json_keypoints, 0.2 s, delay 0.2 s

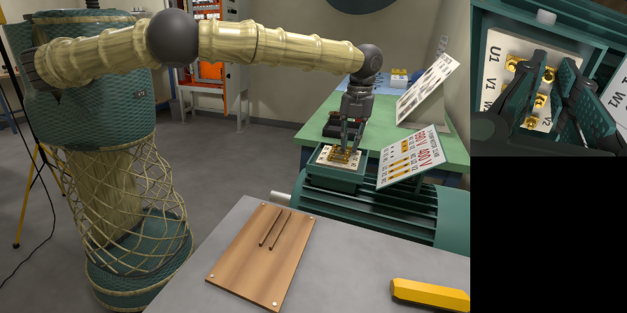R 944 70 90, 0 -1 -100, 100 0 0, 17. Base. Camera 978 -737 420, -42 79 -44, 89 45 -3
{"arm": {"points": [944.0, 70.5, 210.0, 925.9, 69.6, 89.9, 962.9, 69.5, 90.0]}, "base": [0.0, 0.0, 0.000]}

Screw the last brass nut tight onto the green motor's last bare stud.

{"arm": {"points": [943.0, 69.6, 208.9, 931.1, 55.7, 88.9, 956.5, 82.6, 88.9]}}
